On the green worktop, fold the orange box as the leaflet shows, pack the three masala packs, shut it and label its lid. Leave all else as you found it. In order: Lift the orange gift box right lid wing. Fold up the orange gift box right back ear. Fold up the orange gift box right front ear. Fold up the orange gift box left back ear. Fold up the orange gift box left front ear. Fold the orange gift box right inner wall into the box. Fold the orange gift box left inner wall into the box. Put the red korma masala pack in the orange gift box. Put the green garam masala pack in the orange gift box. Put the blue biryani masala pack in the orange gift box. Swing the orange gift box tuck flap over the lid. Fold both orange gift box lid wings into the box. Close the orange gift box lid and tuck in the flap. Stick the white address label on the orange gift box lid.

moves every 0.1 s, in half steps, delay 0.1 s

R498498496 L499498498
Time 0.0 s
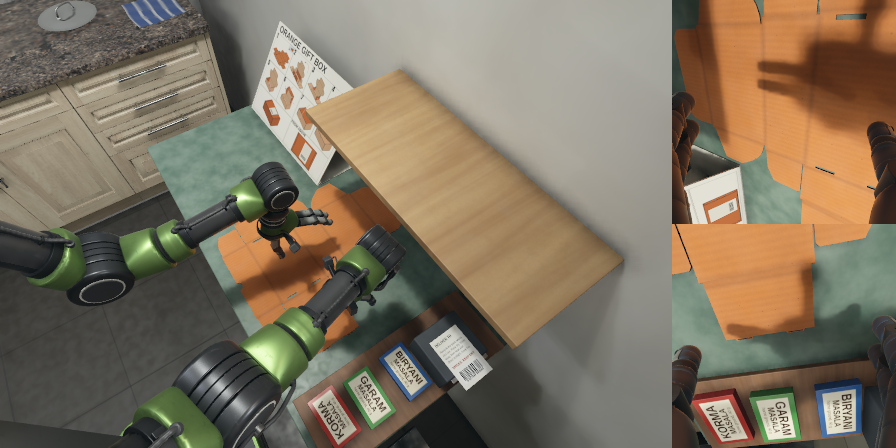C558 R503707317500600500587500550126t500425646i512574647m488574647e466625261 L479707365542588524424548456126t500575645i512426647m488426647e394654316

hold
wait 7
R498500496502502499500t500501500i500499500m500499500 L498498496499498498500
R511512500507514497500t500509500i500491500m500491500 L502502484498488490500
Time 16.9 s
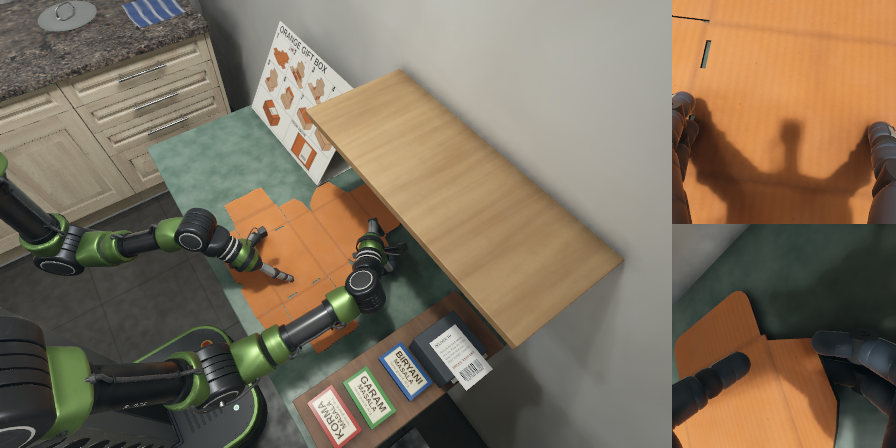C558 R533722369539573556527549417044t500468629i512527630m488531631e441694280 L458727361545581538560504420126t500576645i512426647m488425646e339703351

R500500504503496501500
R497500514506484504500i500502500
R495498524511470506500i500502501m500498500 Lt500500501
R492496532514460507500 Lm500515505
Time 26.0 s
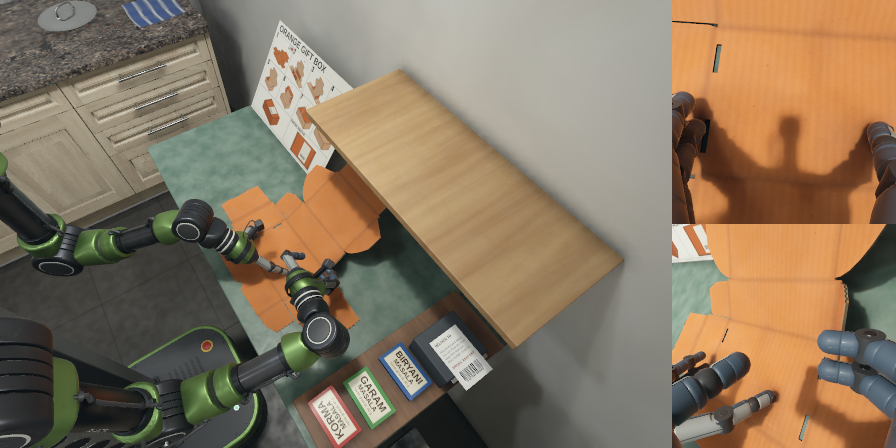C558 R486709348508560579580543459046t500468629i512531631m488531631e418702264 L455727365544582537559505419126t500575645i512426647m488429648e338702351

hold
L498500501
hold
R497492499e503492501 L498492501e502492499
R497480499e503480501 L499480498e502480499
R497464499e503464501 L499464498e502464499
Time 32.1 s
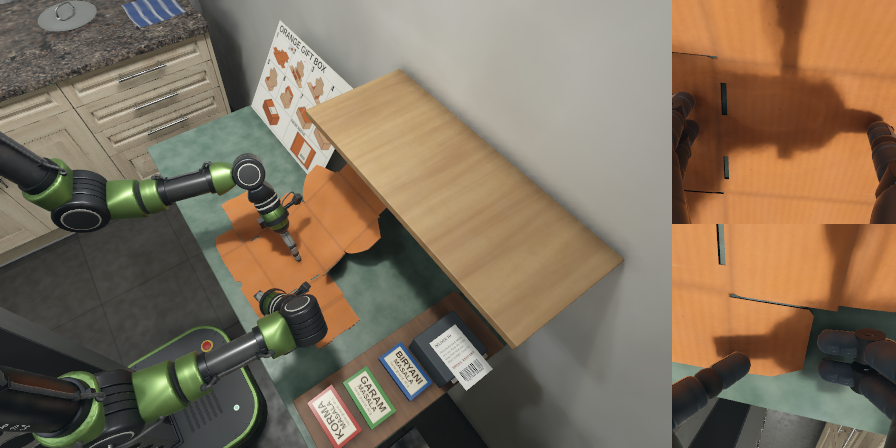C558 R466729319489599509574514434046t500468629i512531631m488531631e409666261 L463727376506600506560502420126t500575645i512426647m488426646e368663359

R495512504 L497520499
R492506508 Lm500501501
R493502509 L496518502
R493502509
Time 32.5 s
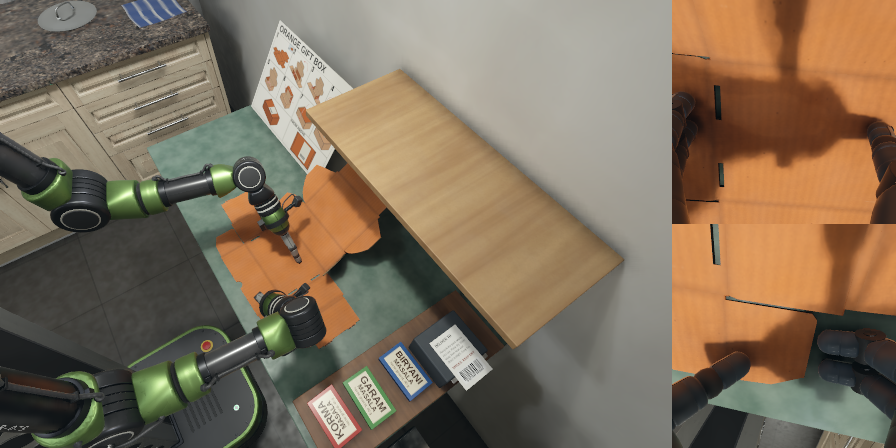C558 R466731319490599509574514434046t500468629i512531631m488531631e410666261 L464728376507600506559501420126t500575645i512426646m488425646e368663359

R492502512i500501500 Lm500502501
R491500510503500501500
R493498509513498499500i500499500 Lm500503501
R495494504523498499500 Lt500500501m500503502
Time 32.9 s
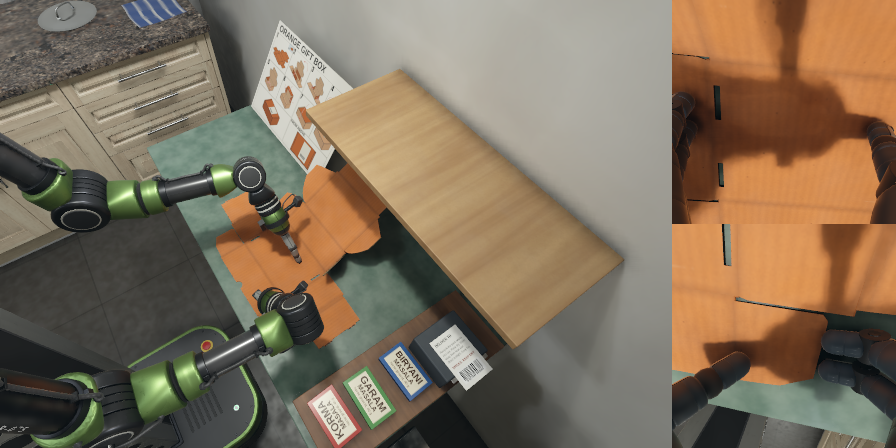C558 R465731320490599509574513434047t500468629i512534630m488531631e409666261 L464728376507600506559501420126t500575645i512426646m488424646e368663359

R496490502530496498500i500495500 Lm500504502
R496490502533496497500i500494500
R496488502533496497500i500492499
R496488502533496497500i500491498m500499499 Lm500504502
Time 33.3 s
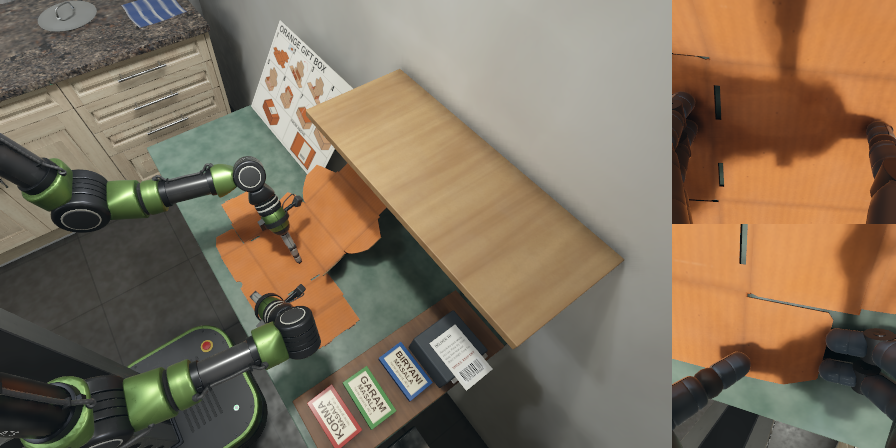C558 R464730321491597524575522438049t500468629i512537632m488532631e406666259 L464728376507600506560501420126t500575646i512426646m488425646e368663359

R496488502533496495500i500489497 Lt500500499m500505502
R496490502534494494500i500488497
R496490502536492493500i500487497m500499500 Lt500501499
R494490502536490493500i500487497 Lm500506502
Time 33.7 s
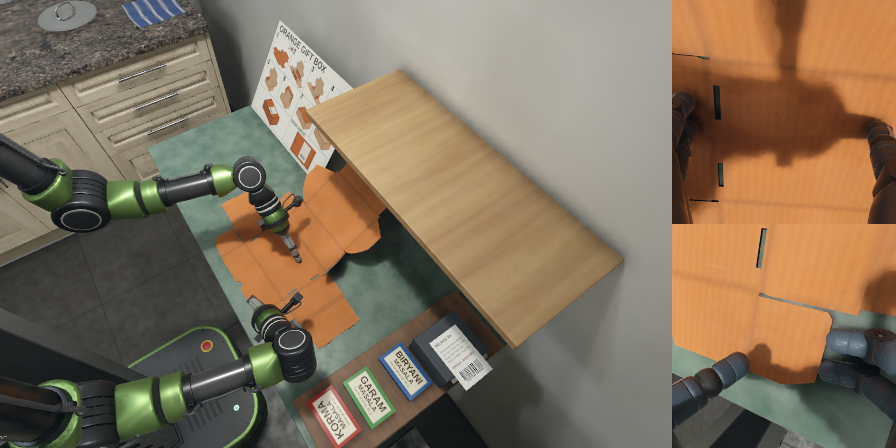C558 R464728320493590542577532444048t500468629i512536631m488531630e402666258 L464728375507600506559501420126t500575646i512426646m488424646e368663359

R494490502534490494500i500486497m500500501
R494492502532494493500
R494496507522508495500i500487497 Lm500507502
R494500511512524497500i500488498 Lm500507503
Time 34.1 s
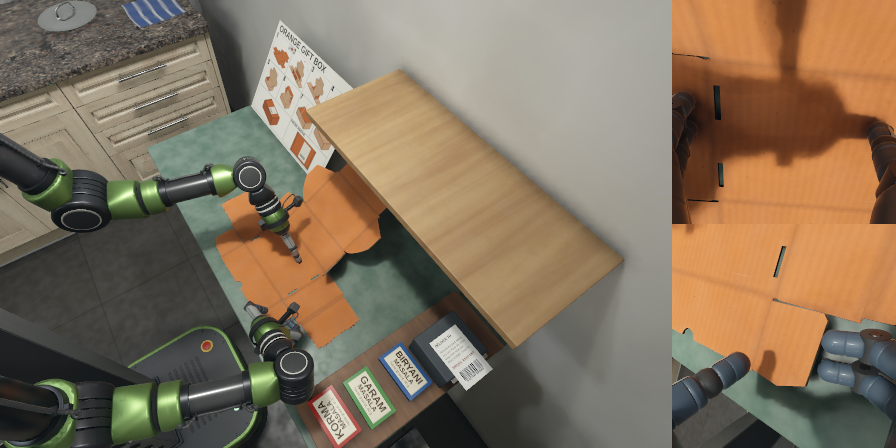C558 R464726320495580560580539455046t500468629i512532630m488531631e400666258 L464728376507600506559501420126t500575645i512426646m488424646e368663359

R495502513504536500500
R495502515503540501500i500490500 Lm500508503
R495502515501542502500i500492500 Lm500508503
R495500515501542502500i500492501
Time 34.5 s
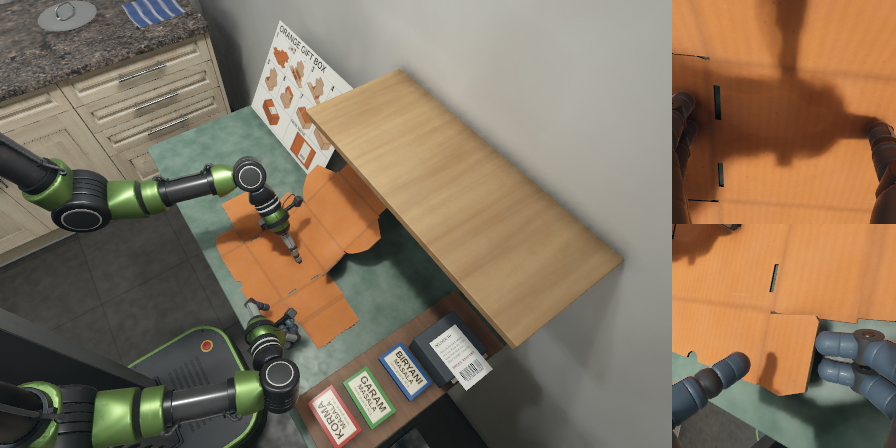C558 R465725321508577564572540443045t500468629i512529629m488531631e393665257 L464728376507600506559501419126t500575645i512426646m488425646e368663359

R498500516500544500500i500495501 Lm500508503
R497500514500544500500 Lm500508503
R501498513502544499500i500500501 Lm500508503
R502498510501542502500i500502500 Lt500500501m500508503
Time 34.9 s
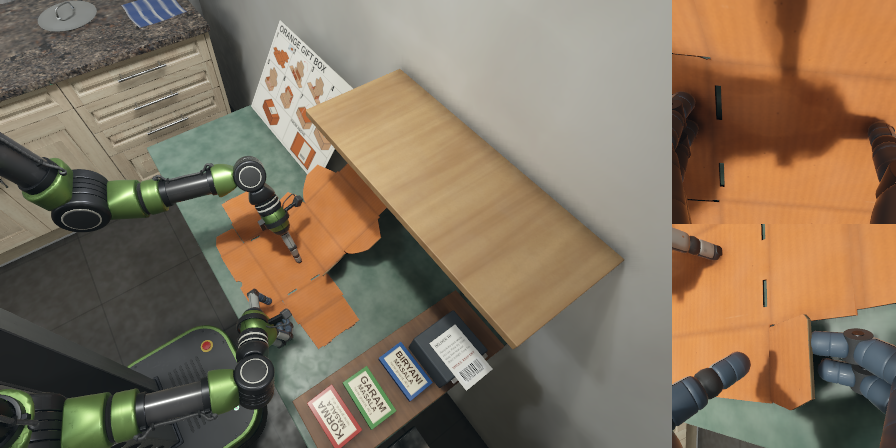C558 R465726324524577559554540426042t500468629i512524630m488531631e384663252 L464728376507600506559501419126t500576645i512426646m488425646e368663359

R506498508498532512500i500503500
R509496507496520526500i500503500 Lt500499501m500509503
R513496505495514535500i500503500
R513498505495510539500i500503499
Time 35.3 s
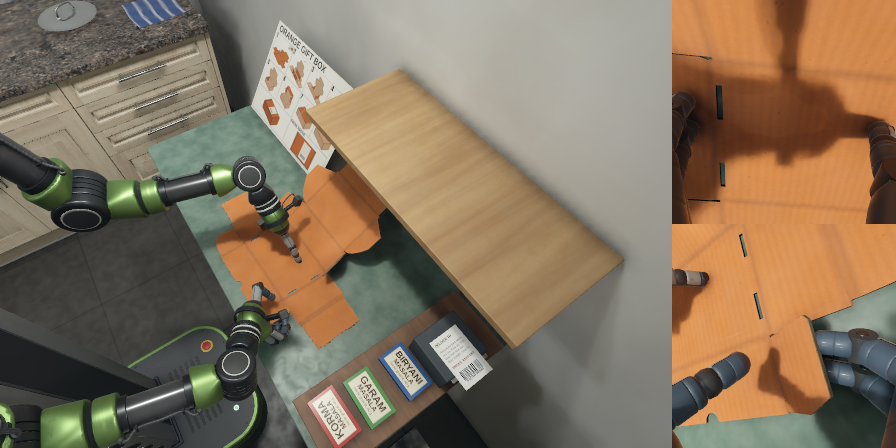C558 R466726325530579553535542417044t500468629i512527631m488531631e380661248 L463728376507600506559501419126t500576646i512426646m488426646e368663359

R510500504495510539500
R511498506494506537500i500502499
R501498508494496526500 Lt500498500m500509504
R492498512495482515500
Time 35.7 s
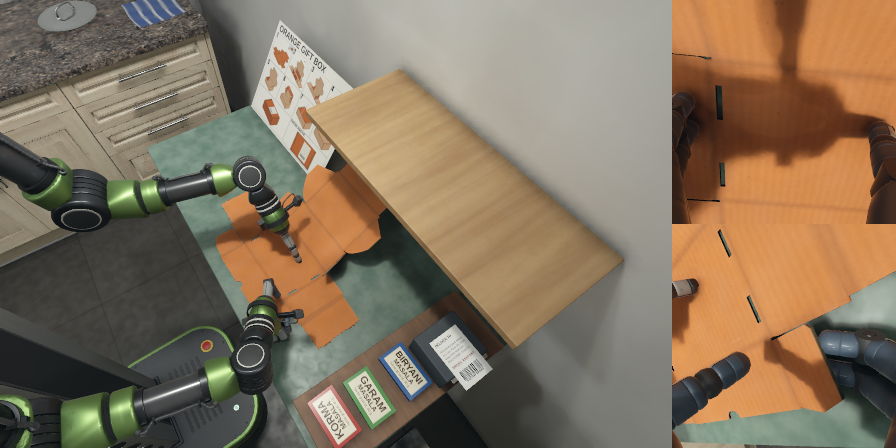C558 R467725326513586549520546414046t500468629i512531630m488531631e386663251 L464728376507600506559501419126t500576646i512426646m488426646e368663359

R485500515495474509500m500499499
R483500516496472506500
R488500512498480505500i500500501
hold
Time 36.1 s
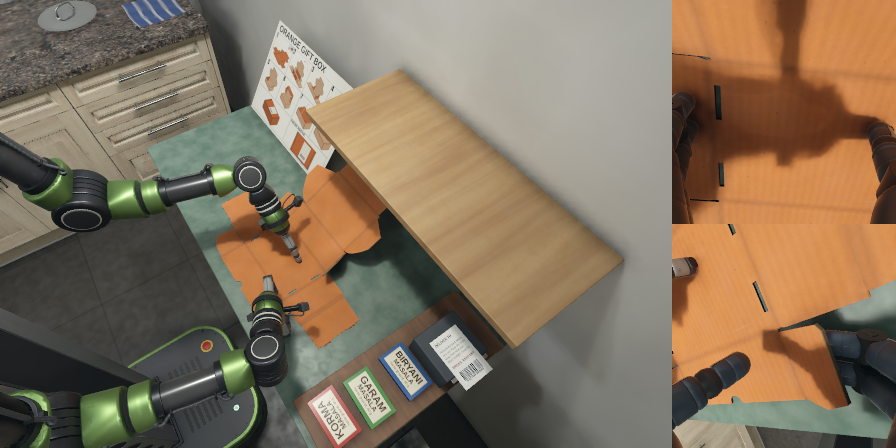C558 R465725328501588547527545415046t500468629i512531630m488532631e392665254 L464728376507600506559501419126t500575645i512426646m488425647e368663359

hold
Lm500510504
Rm500497499
R499498503497498499500t500504501i500495500m500499500 Lm500511503
R492492506493496490500
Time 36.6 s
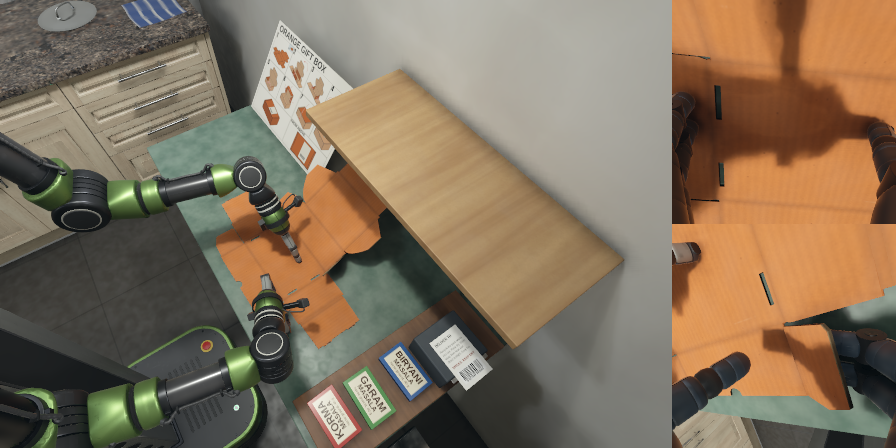C558 R464725328497588547530546416047t500468629i512531631m488532631e394665254 L464728376507600506559501419126t500575645i512426646m488425647e368663359

R482484510487492479500t500505500i500495499 Lt500498501
R475482513485490469500t500505500i500500499
R473486518484488468500t500503498i500497498m500497499
R474492520487488464500t500507496i500493498m500493498 Lm500511504
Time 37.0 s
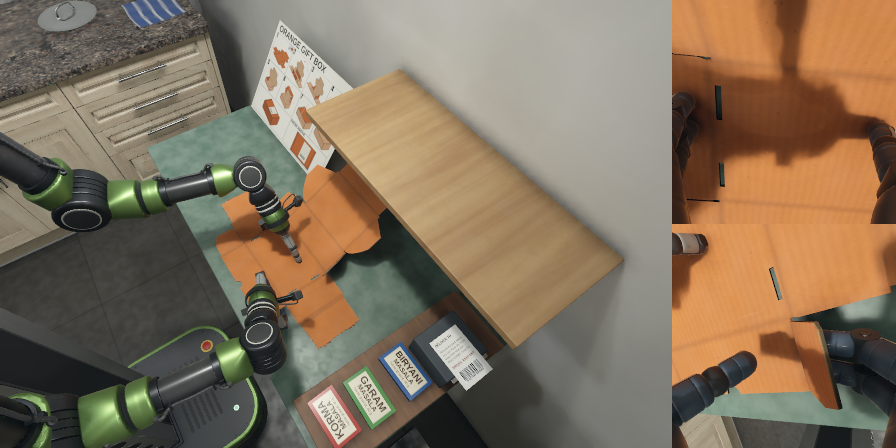C558 R462723330505591542538537415040t500473630i512528631m488532631e391664251 L464728376506600506559501419126t500576645i512426646m488425646e368663359

R474496522487490464500t500511493i500489496m500489496 Lt500497502
R476502521491490463500t500511494i500490496m500490496
R478506520493492462500t500510496i500490497m500490497 Lm500512504
R481510517494492461500t500492506i500503503m500498503
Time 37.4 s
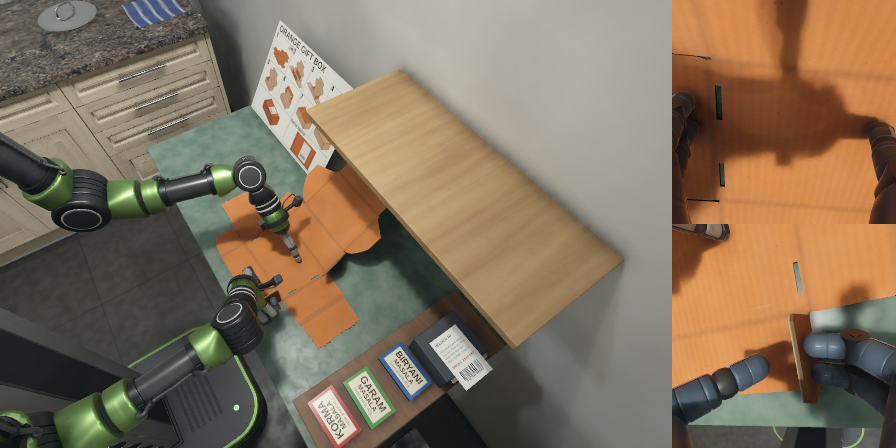C558 R458722333522591535550520416021t500484624i512520627m488524628e388663244 L464728376507600506559501419126t500576645i512426646m488425646e368663359

R483510516495494463500
R489506511498496475500m500502504
hold
hold
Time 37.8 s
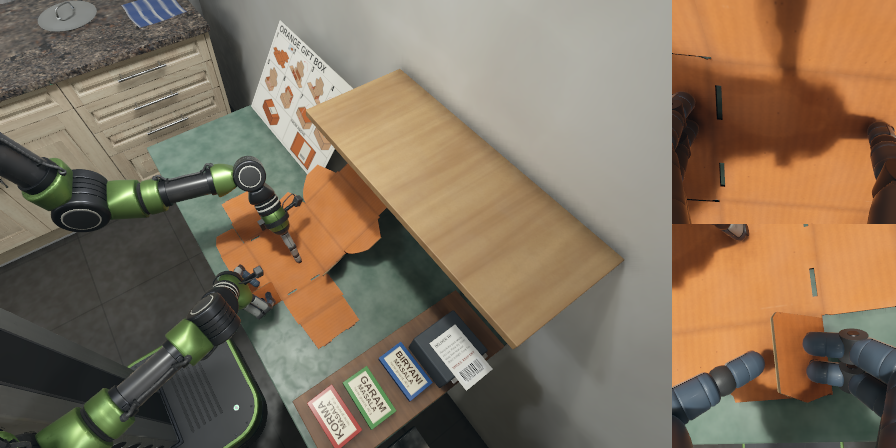C558 R455724336540585533556506418028t500477629i512522630m488523631e389661237 L464728376507600506559501419126t500576646i512426646m488425646e368663359

Lt500497501
Lm500512505
R502502499501500497500t500504500i500496500m500499499
R501502497502498488500t500505500i500495500 Lm500513505
R500502494503496477500t500505500 Lt500497501
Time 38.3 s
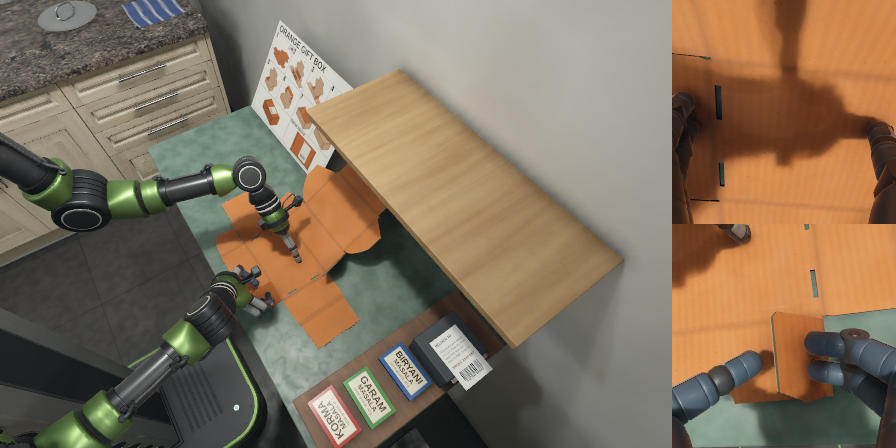C558 R455724336542584534557505418027t500478630i512521630m488523631e389661236 L464728376507600506559501419126t500575645i512426646m488425647e368663359

R505500485508496473500t500505500i500495500 Lm500513504
R511498476511496476500t500505500i500495500
R518498471512498482500t500505500i500495500
R518500471511498485500t500505500i500501500 Lm500513504
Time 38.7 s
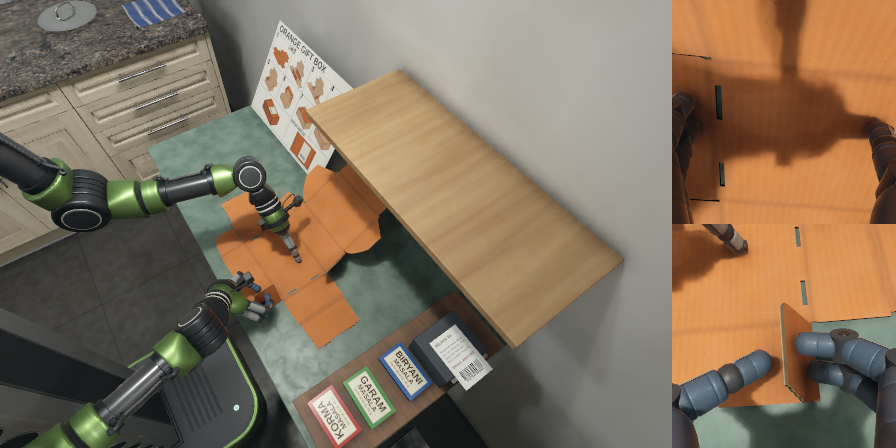C558 R456723333553575539559500419018t500484630i512515630m488523631e386659232 L464728376507600507559501419126t500575645i512426646m488426647e369663359

R514506472t500505500i500502500
R507510475t500505500i500502500
R505508485t500505500 Lt500496502
Rt500505500
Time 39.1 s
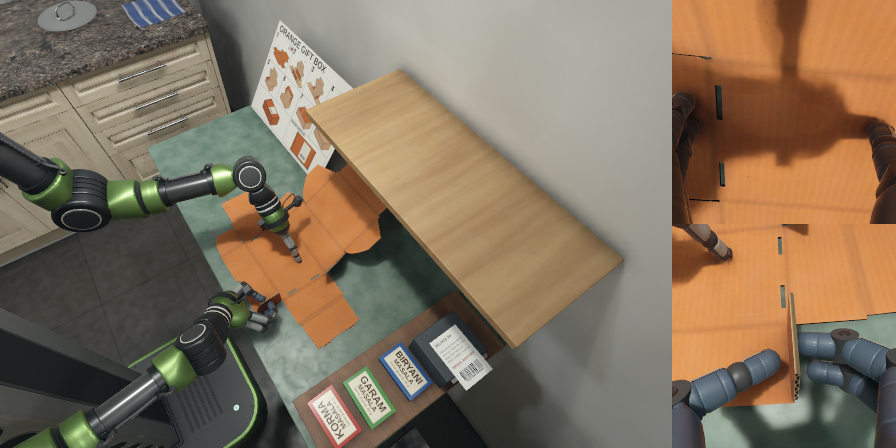C558 R458724328557571542559500420013t500490630i512516631m488523631e380658232 L464728376507600507559501419126t500576645i512426646m488426647e369663359

Rt500501499i500499499m500498499 Lm500514504
R500502500t500504496i500495498m500494498
Rt500509493i500491496m500490496
R501500502499500503500t500512492i500489495m500489496
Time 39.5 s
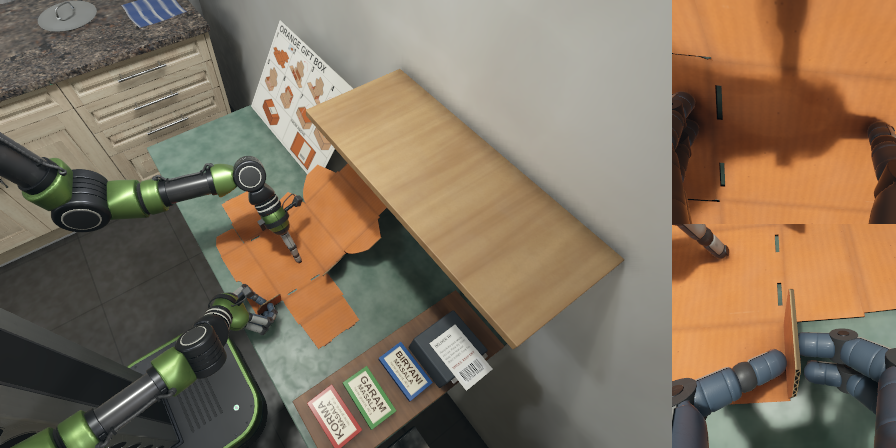C558 R459725327557571542559500420006t500494627i512514630m488520630e380657232 L464728376507600506559501419126t500576645i512426646m488426646e368663359

R510490509490500513500t500509494
R521480515482500525500t500508495i500489496m500495499
R530476520475500532500t500508495i500488495
R535478522472500538500m500496499 Lt500495502
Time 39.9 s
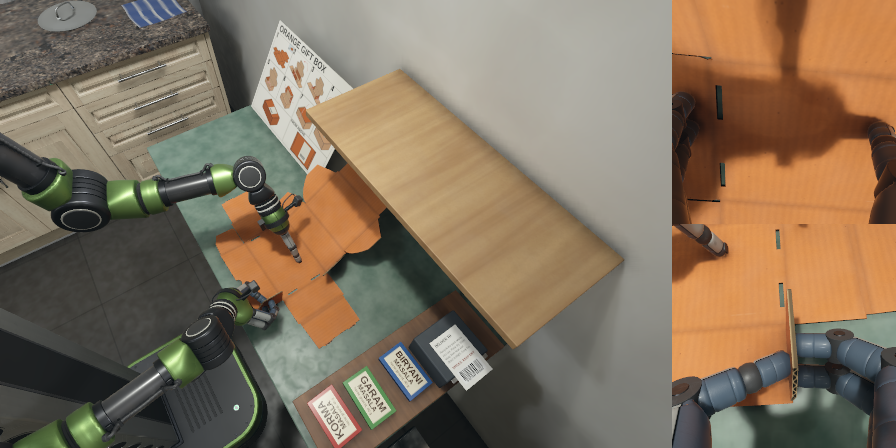C558 R460723329550578538560501420000t500498626i512513630m488512627e381659235 L464728376507600507559501420126t500576645i512426646m488426646e368663359

R539482525471500538500t500509495
R542486528471500538500
R543494530471500538500
R543502530471500538500
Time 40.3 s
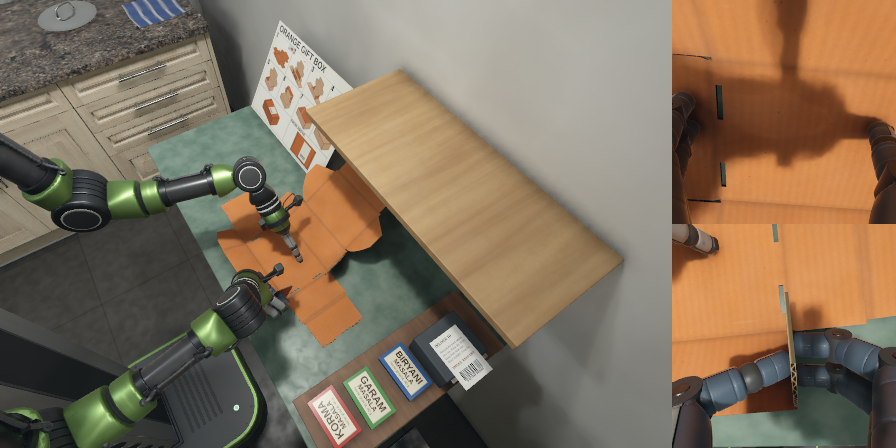C558 R465720332530593523559501420000t500498626i512512630m488513627e393664247 L464728376507600507561501421126t500576645i512426646m488426646e368663359

R543510530471500538500 Lm500513505
R540520529472500538500
R537528526472500538500i500487493m500495498
R533532521474500537500
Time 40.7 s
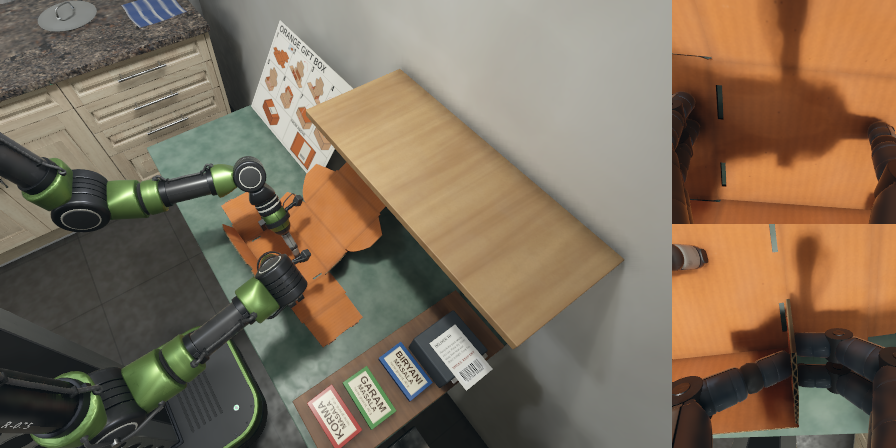C558 R471721337508599506559500419000t500499625i512513630m488513627e409666262 L464728376507600507561502421126t500576645i512426646m488426647e369663359

R521526513481500527500t500507497m500494498
Lt500494502m500513504
R502510499498498505500
R498508496
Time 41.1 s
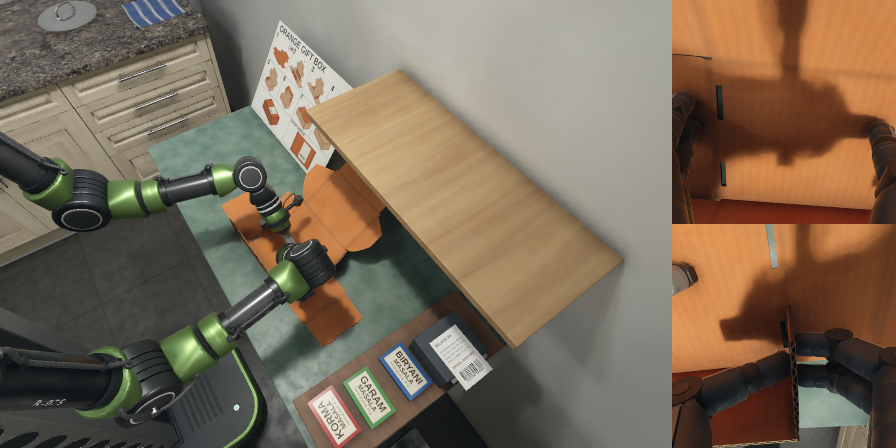C558 R474724339494600495559500419000t500498625i512513631m488513627e422664272 L464728376506600507561502421126t500576645i512426646m488426647e368663359

hold
R498508496502498499500t500505498i500489494m500496499 Lt500494503
R498500494509496490500t500502499i500496498m500499499
R496492491516494480500t500499500i500501500m500501500
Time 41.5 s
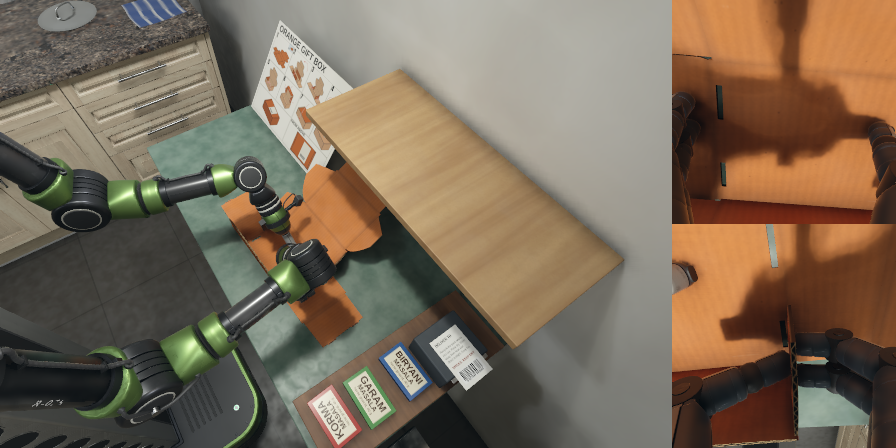C558 R474724339494600496559500419000t500498626i512513631m488513627e422664272 L464728376506600507561502421126t500576645i512426646m488426647e369663359

R489486485521494474500t500498500i500502500m500502500 Lm500512503
R481484482524496470500t500497500i500503500m500504501
R474486479525498468500t500496499i500503499m500505500
R472486479524500470500t500482502i500512499m500513502
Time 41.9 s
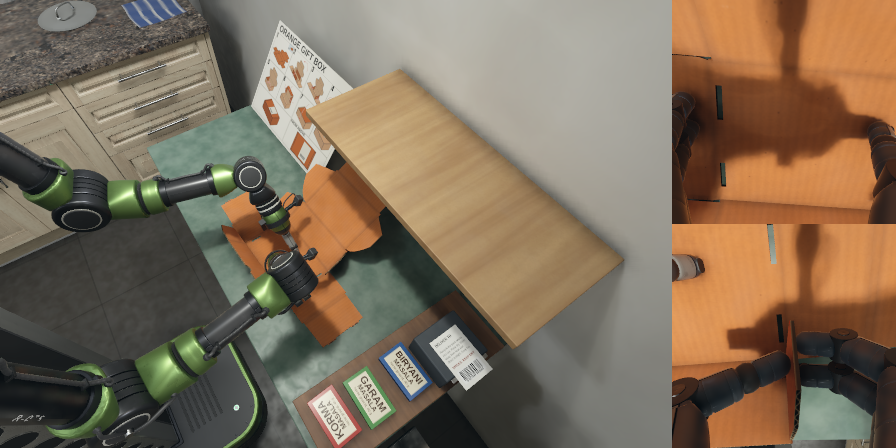C558 R473722337510599508561500421003t500495626i512516631m488515628e413666265 L464728376507600506561501421126t500575646i512426646m488426646e368663359

R475474482517500478500t500478503i500518503m500521511
R481460486t500469513i500524514m500522517 L491516499499502503500t500493502
R485446489t500471517i500522514m500529515 L483502507491490504500
R487440490498502501500t500478514 L475486517482478508500m500513504
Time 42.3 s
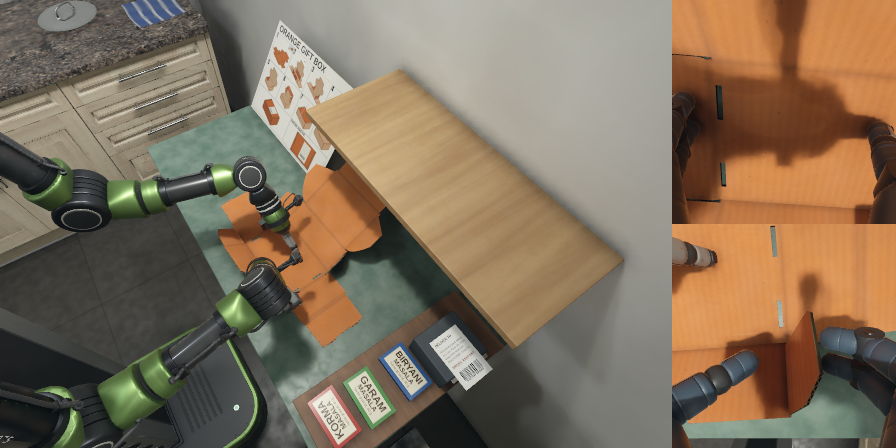C558 R469716334522596517561500421053t500468635i512538640m488538641e402666255 L464728376506600506561501421126t500575645i512426646m488426646e368663359

R501448497490506507500i500508504m500510503 L464474524473468509500t500495502m500511504
R516460506481514512500t500494503i500504502m500500501 L463468526471464508500t500501500m500506503
R531480517479524511500m500497500 L460468530471462508500t500505498m500495499
R539498525481530506500t500498500 L461474532473462507500t500505498m500490497
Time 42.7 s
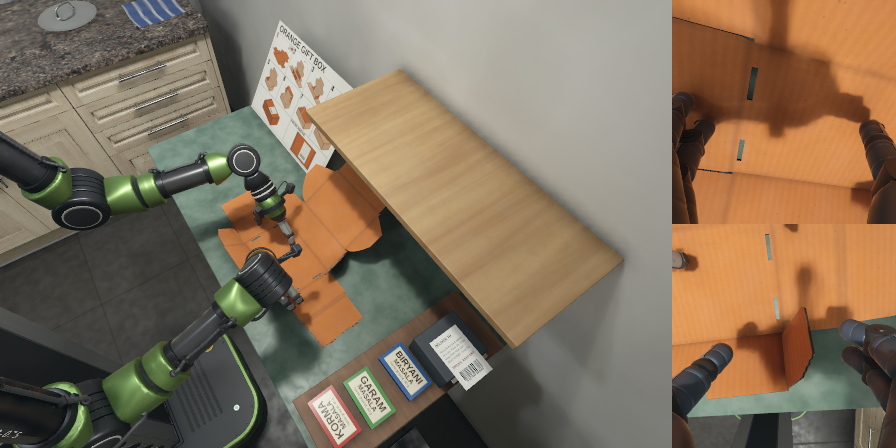C558 R470708334519598510557497418083t500450645i512550646m488552647e404666257 L458724380501600492575493434122t500570647i512426646m488437650e366664360

R545520529488524492500t500499500 L462482533473462507500m500490496
R547536530493514479500 L460486534473462507500
R538550529499494477500 L460488534472462510500t500501500
R524556527503480481500 L458490535472462510500
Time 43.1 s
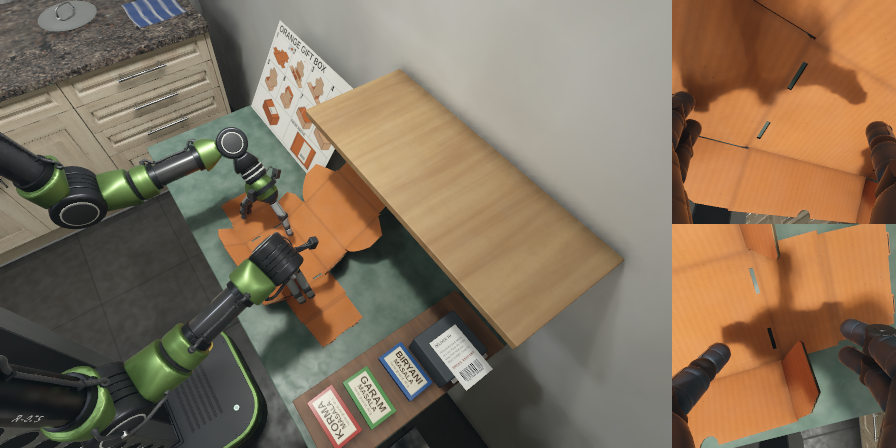C558 R478712339524597499546488412084t500449646i512550647m488550646e411666263 L452720386501597475588487455126t500574646i512426646m488427647e362664362

R511556526506474489500 L460494534472462510500
R502552521507476497500 L461498536473462507500
R499544513 L464502537473464507500
R498536505 L465504536473464507500
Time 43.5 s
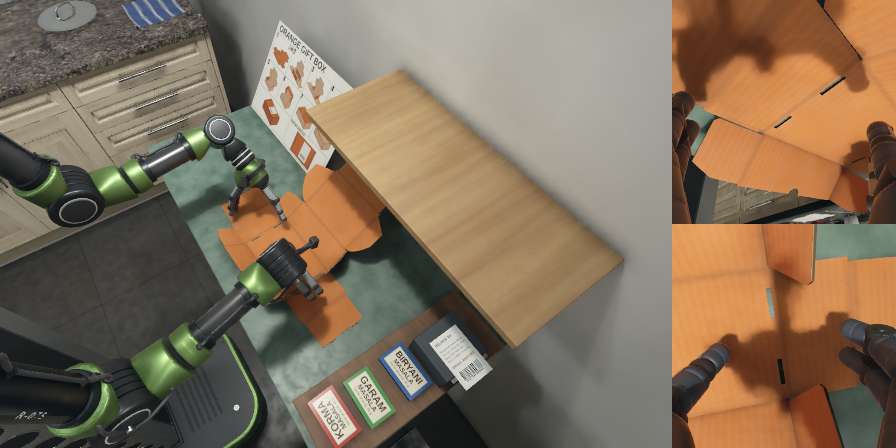C558 R481722344529595506557487419084t500449646i512550647m488550646e412666265 L445719392504591458597486479126t500575646i512426646m488426646e360664363

R498532501503498501500 L468506537472464510500
R497528499 L470508537471462508500
R499520498 L474510535473462507500
L476514532473464507500
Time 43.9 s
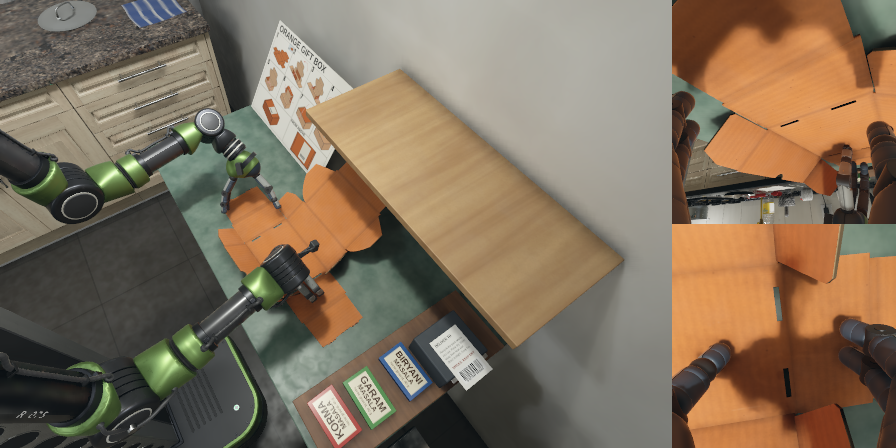C558 R481726344528596508559490420083t500450645i512550647m488550646e413666265 L440720398511582444599489504126t500575646i512426646m488426646e358664365

L482516529471464508500
L487520527471464508500
Rt500498500 L493522525472464510500
L498522520473468509500
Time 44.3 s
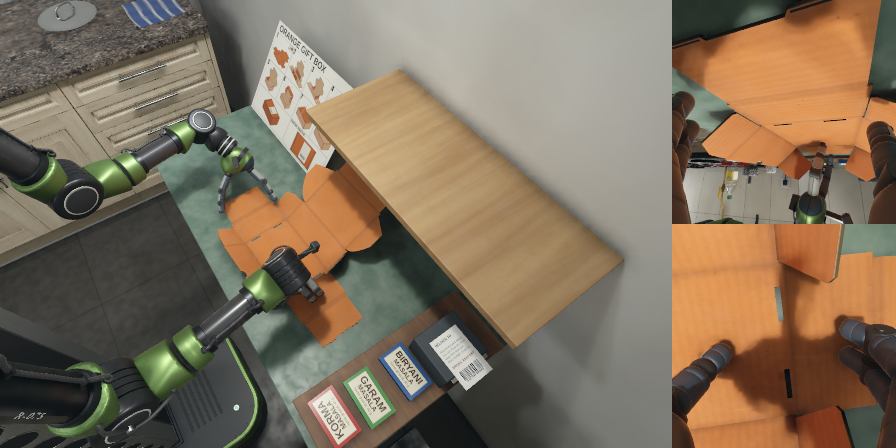C558 R481726344527596510559491420083t500450645i512550647m488550646e413666265 L437723403521572434596497528126t500575646i512426646m488426646e358664367

L499516513481478506500
hold
Rt500497501
hold
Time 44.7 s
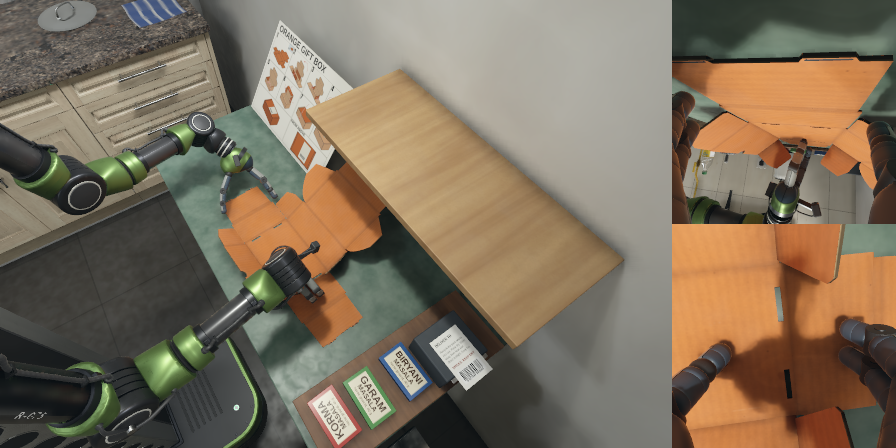C558 R481727344527596510559492420083t500450645i512550647m488550646e413666265 L437726405528565429592504539126t500575646i512426646m488426646e358664370

hold
Rt500497501 Lt500502499i500499499m500498499
Lt500509495i500491496m500491496
Lt500519489i500481490m500481490
Lt500524484i500476485m500476485
Rt500496501 Lt500520486i500480486m500480486
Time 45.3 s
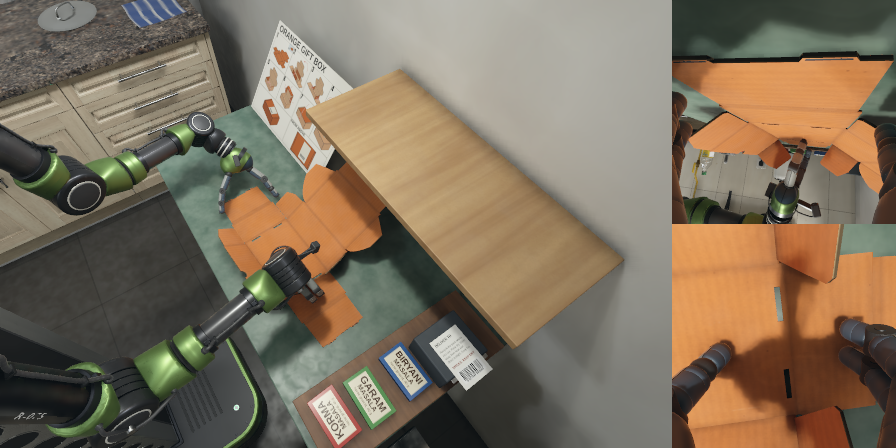C558 R481726344527596510559492420083t500450646i512550647m488550646e413666265 L437726405527565430592504539126t500584641i512418643m488418643e358664370

hold
hold
Rt500496500 Li500498498
Lt500500499
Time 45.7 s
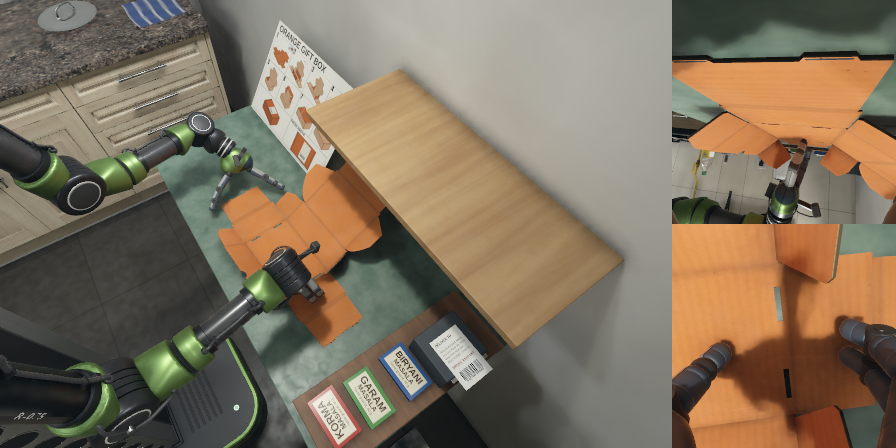C558 R481726344527596510559492420083t500450646i512550647m488550646e413666265 L437726405527566430592503539126t500603627i512398629m488399629e358664370

L499508498
Rt500496500 L499520498
L507524491
L519518477
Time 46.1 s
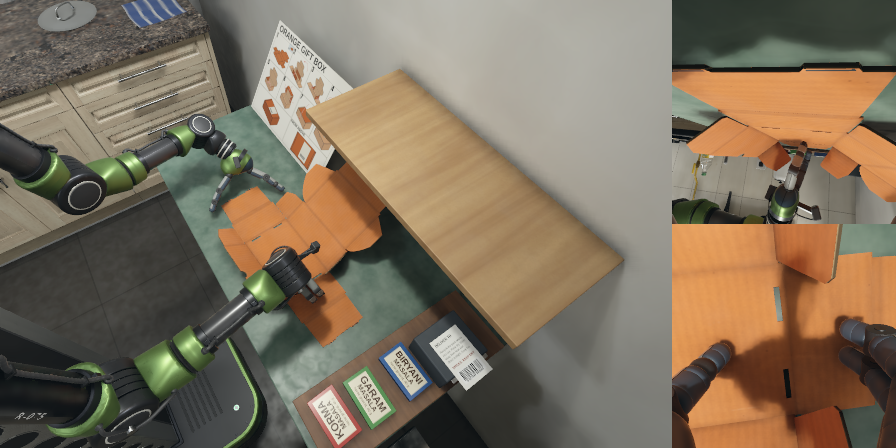C558 R481726344527596510559492420084t500449646i512550647m488550646e413666265 L437728405528565430592504539126t500601628i512398629m488398629e358664370

L524510464
Rt500495500 L523506458
L513502458
L500502459
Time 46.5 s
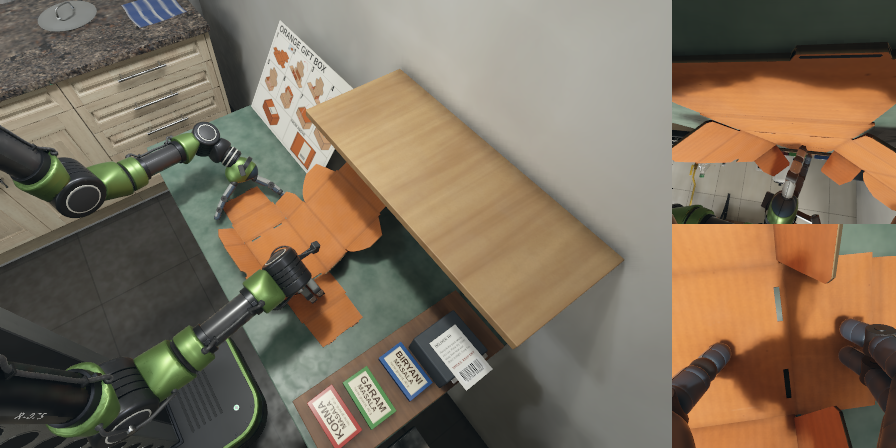C558 R481726344527596510559492420084t500449646i512550647m488550646e413666265 L441730399527566430592504539126t500601628i512398629m488398629e359664368

R497512499 L494500461t500503498
L496500458500498500500
L504498459500496500500
L514500457498494501500
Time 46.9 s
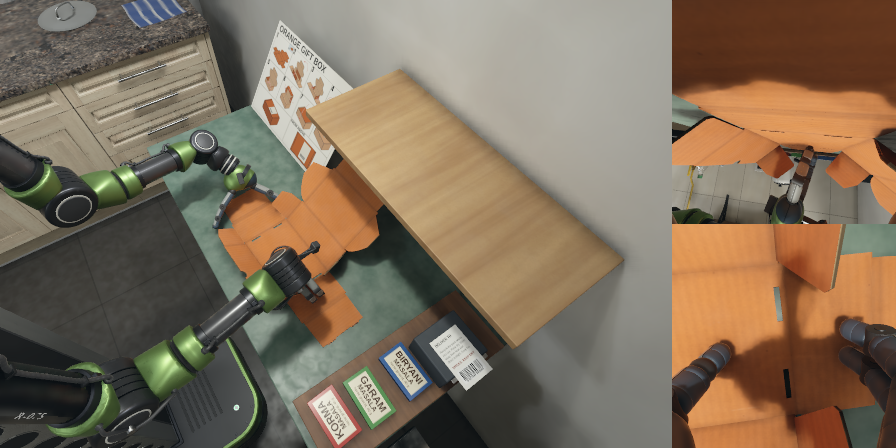C558 R481726344527596510559492420084t500449646i512550647m488550646e413666265 L440730392528566430591504540126t500605626i512398629m488398629e355665363

L526500459498492501500
L530500459497490499500
L533498460497488499500t500499500
Rt500493499 L537500458499486498500
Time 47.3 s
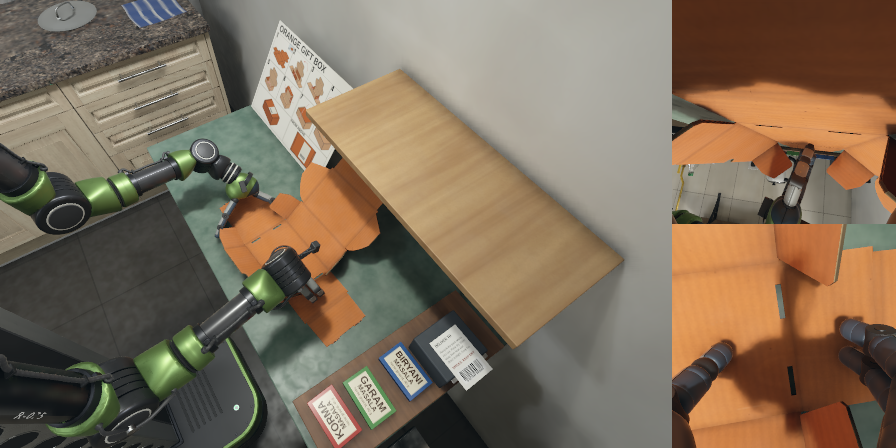C558 R481726345528596510559491419082t500451646i512550647m488550646e413666265 L444730385531565430590505544126t500604626i512398629m488396627e353666359

Rt500492499 L533494464496484495500t500499500
L524482475489486489500t500499500
Rt500491499 L517474484485490485500
Rt500490500 L516468491483492481500
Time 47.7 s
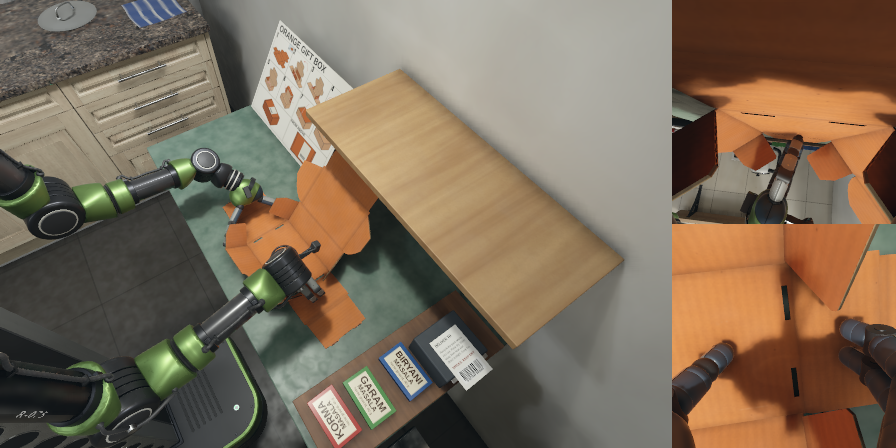C558 R481726345528596510558491419081t500452645i512550647m488550646e413666266 L449728381540560431585504553126t500601628i512398629m488398629e351666356

Rt500489500 L517464495483492481500t500503497
L518464497481492480500t500505496
Rt500489500 L514470496484492483500
Rt500489500 L510482498t500505496
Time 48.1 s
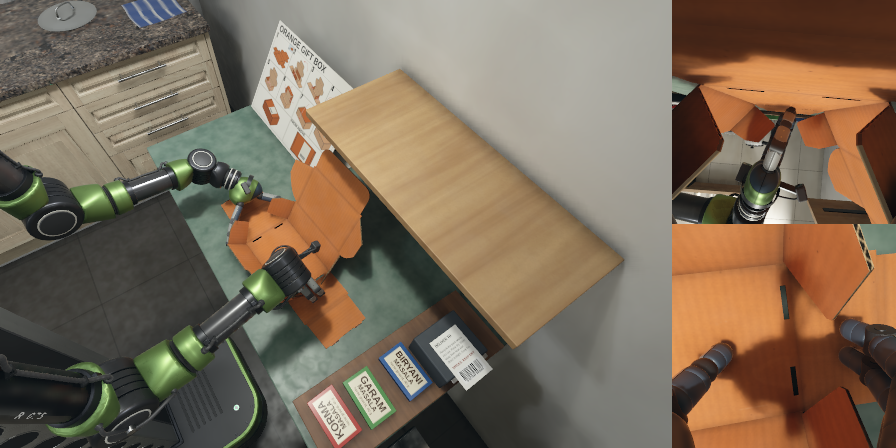C558 R481726344528596510558491419082t500451645i512550647m488550646e413666265 L452722380550547427582501557126t500602628i512398629m488397628e350666356

Rt500489500 L506490498t500503497m500501501
Rt500489499
Rt500488499
Lt500501499m500502502
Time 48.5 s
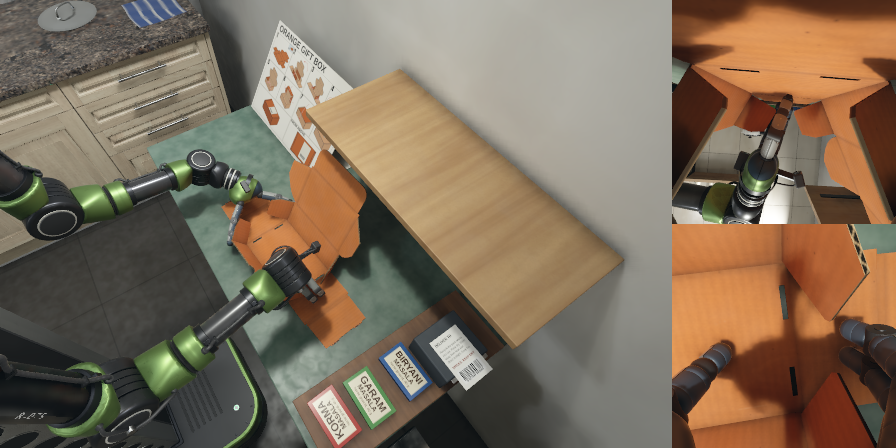C558 R481726344528596510558491419083t500450645i512550647m488550646e413666265 L453721380553544427581500558126t500604626i512398629m488396628e350666356

Lt500484512i500509507m500508507
Lt500479515i500514510m500510509
Lt500481513i500514510
Lt499490507i500514509m499510508
